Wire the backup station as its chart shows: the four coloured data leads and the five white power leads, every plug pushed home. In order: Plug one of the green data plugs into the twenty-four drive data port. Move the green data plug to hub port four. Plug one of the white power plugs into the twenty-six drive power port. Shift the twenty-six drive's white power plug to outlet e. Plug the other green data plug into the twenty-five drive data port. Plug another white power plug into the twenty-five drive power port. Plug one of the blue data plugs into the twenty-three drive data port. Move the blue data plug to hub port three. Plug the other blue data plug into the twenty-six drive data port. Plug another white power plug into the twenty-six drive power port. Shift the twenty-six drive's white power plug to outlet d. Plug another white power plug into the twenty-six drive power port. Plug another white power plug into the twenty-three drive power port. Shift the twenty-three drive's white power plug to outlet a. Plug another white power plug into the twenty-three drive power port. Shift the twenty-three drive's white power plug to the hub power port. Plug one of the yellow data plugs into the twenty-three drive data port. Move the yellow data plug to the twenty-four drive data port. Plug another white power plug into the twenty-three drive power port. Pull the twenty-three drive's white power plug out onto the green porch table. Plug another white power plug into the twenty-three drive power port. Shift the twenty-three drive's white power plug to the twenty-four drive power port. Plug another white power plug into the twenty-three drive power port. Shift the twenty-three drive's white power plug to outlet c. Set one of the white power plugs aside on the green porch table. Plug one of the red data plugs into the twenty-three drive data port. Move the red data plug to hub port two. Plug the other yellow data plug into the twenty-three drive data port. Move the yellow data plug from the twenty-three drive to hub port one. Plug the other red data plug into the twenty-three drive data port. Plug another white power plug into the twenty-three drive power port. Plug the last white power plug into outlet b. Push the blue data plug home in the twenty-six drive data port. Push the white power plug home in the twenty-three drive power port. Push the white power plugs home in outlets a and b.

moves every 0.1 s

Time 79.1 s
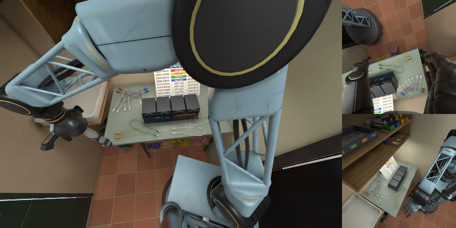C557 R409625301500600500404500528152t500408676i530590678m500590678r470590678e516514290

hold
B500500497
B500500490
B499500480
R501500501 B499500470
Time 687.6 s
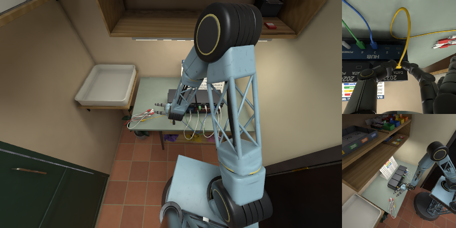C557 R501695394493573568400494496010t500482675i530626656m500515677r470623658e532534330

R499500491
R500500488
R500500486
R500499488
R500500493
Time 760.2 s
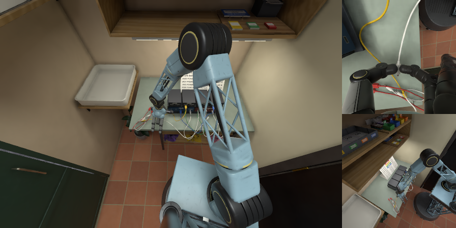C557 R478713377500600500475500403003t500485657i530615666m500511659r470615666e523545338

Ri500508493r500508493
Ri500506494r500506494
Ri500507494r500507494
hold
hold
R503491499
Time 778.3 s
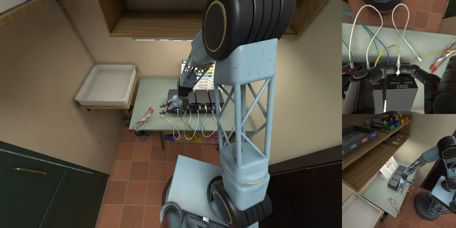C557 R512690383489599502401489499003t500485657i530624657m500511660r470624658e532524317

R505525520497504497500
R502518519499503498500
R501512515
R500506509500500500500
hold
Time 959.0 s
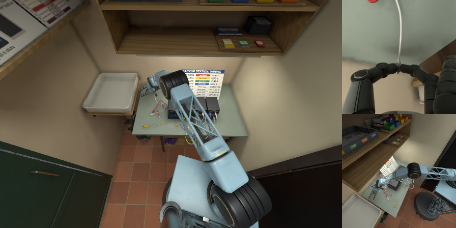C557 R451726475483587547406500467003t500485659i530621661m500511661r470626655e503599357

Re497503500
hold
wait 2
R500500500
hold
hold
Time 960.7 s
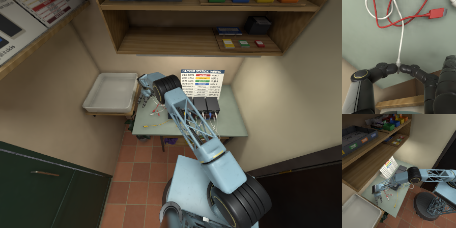C557 R444730454503598521433518428003t500485659i530621661m500511661r470626655e495603354

R485516492485502500500
R489515493485504503500
R493513493486505505500
R498513492489504505500
R499512491493503504500
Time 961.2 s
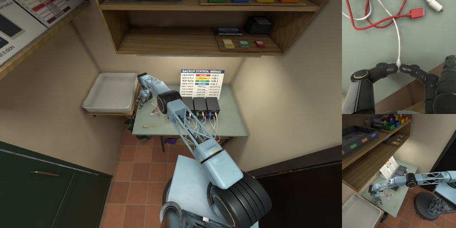C557 R439738450498600499429498430003t500485659i530621661m500511661r470626655e497630357

R500512491
R500510493
hold
hold
R500499500
hold
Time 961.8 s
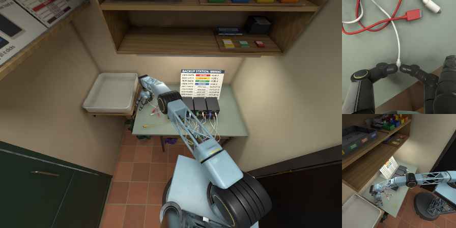C557 R439741448497600497428496430003t500485659i530621661m500511661r470626655e498631357

R500501500
R500502499
R500505499500500499500
R500505499
R501506499
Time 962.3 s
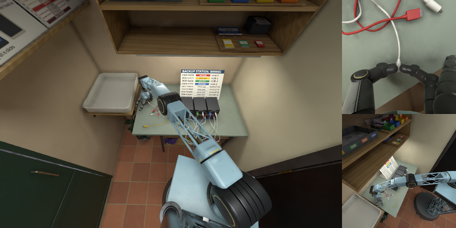C557 R439743447498600497428496430003t500485659i530621661m500511661r470626655e497634357

R501504500
R501504500
R500504500
R500505500
R500505500
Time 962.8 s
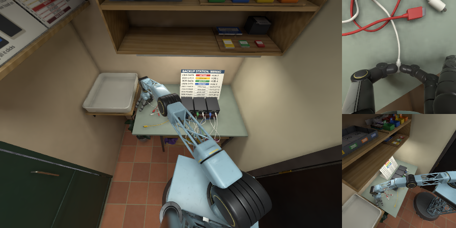C557 R439745447498600497428497430003t500485659i530621661m500511661r470626655e497637356

R500505500
R500504500
R500504500
R500500500
hold
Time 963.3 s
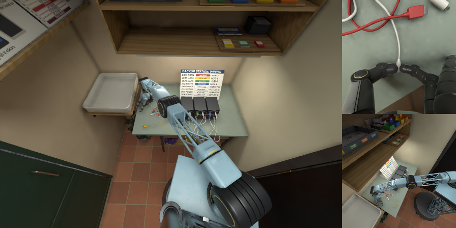C557 R439746448498600497428497430003t500485659i530621661m500511661r470626655e497639356

hold
hold
hold
hold
Rt500511493i500504497m500482489
Rt500501499i500501500m500498499
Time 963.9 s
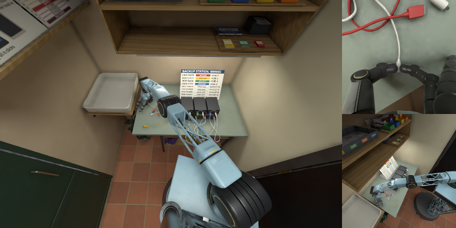C557 R439746448498600497428497430003t500485659i530622660m500511661r470626655e497639356

Rt500499500m500501500
hold
Rt500499500m500501500
Rt500498500m500501500
Rt500494500m500505500
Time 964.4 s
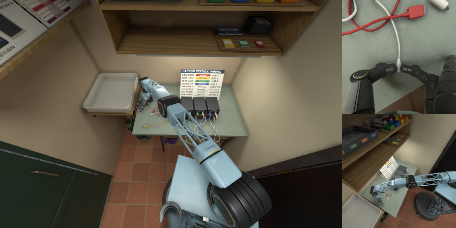C557 R439746448498600497428497430006t500483658i530620661m500513661r470626655e497639356

Rt500490500i500503498m500510499r500499501
Rt500489500i500504497m500512499
Rt500494500m500508500
Ri500503497m500503500r500499501
hold
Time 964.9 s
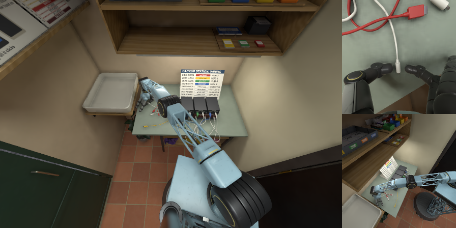C557 R439746448498600497428497430027t500474658i530623659m500524660r470625656e497639356

Rt500501500
Ri500504496
R500495499
R500486499
R500475498
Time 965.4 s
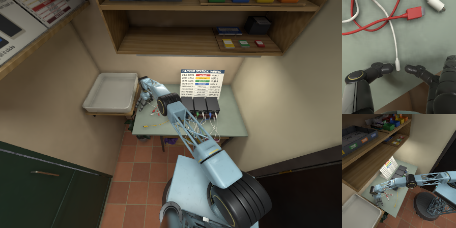C557 R439743447498600497428497430026t500474658i530621660m500524660r470625657e497635356

R501468493
R501463489
R500462488
R499468490500500501500
R498481494r500507495
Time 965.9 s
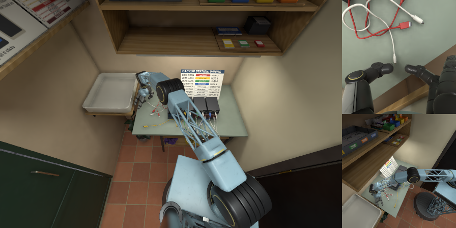C557 R439727443498600499429498430026t500475658i530622660m500524660r470619661e498610357

R499494498499500501500r500508494
Rr500504497
Rr500499500
hold
R500499499t500498500m500501500
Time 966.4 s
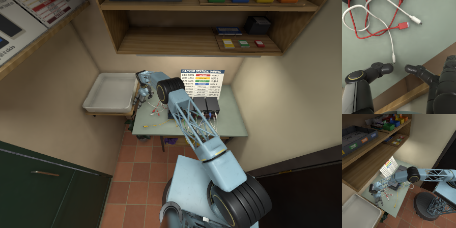C557 R439726443497600498429496430026t500475658i530622660m500524660r470624657e499608357

R504494496m500502500r500501500
R509488493
R511486492503499505500
R509490493506498511500
R507492492508497515500
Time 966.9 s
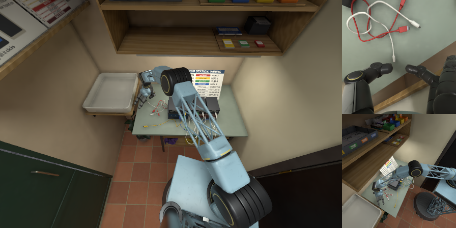C557 R443722440488599503430494429030t500473658i530622660m500526660r470625657e505594357

R506492489510497517500
R505493485511496518500
R504493482513494517500
R505494478515491516500
R505494475516489514500
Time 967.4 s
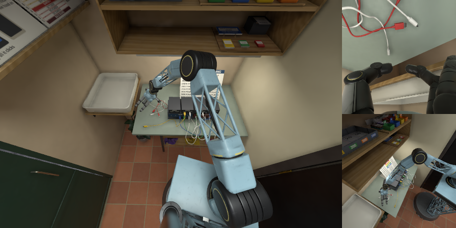C557 R445719431460589522441493420030t500473658i530622660m500526660r470625657e526575358

R508494475516483509500
R510495477515477503500
R512496485512474496500
R513498493507473490500
R513499499503473487500
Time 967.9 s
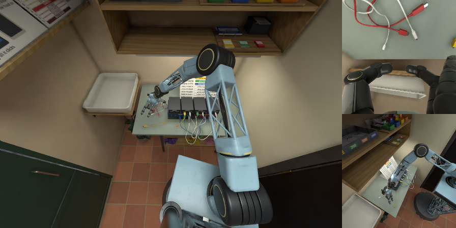C557 R450716423454586521479512403030t500473658i530622660m500526660r470625657e543572360

R513501502499473485500e505511505
R512502504497474484500e497515506
R509503504496474483500e490519507
R507505503495474483500e484522507
R506506502494475483500e476526507
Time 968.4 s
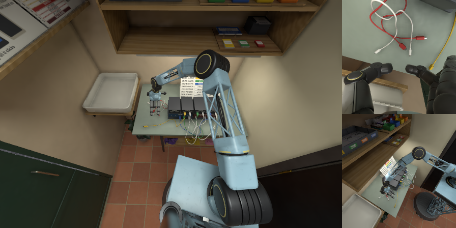C557 R456718424475597499529506404030t500473658i530622660m500526660r470625657e542580363

R504508500493477484500e472527505
R502511499493480486500
R502521498495487491500
R502531497
R502534497
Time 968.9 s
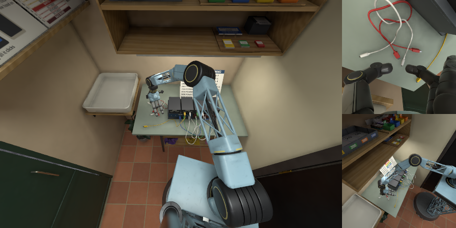C557 R458728423493599487551493414030t500473658i530622660m500526660r470625657e532594366

R500528498
R499516499
hold
hold
R501499500
